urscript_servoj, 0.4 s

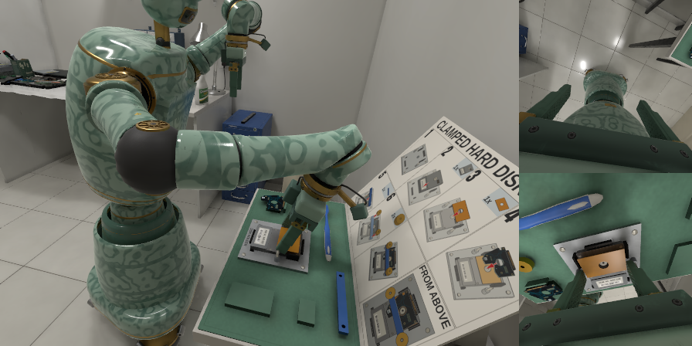R joints 108 59 -93 88 149 -129 86, 507 -372 34, -33 6 -94, -17 -99 0, 67. L joints 146 27 -87 123 164 -106 130, 342 69 227, 0 0 -100, 0 -100 0, 110. Torso joints 168. Base. Camera 448 -805 397, -1 88 -47, 100 5 7
servoj([1.8829, 1.0383, -1.6256, 1.5374, 2.6072, -2.2547, 1.5027]) # right
rq_move(99) # right
servoj([2.5554, 0.4779, -1.5237, 2.1546, 2.8623, -1.8560, 2.2682]) # left
rq_move(0) # left
set_torso([0.168])
set_base([0.000, 0.000, 0.0000])

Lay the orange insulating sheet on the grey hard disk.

servoj([1.8603, 1.0393, -1.6182, 1.5379, 2.5814, -2.2326, 1.4859]) # right
rq_move(107) # right
servoj([2.5550, 0.4770, -1.5241, 2.1536, 2.8622, -1.8562, 2.2680]) # left
set_base([0.000, 0.000, -0.0001])
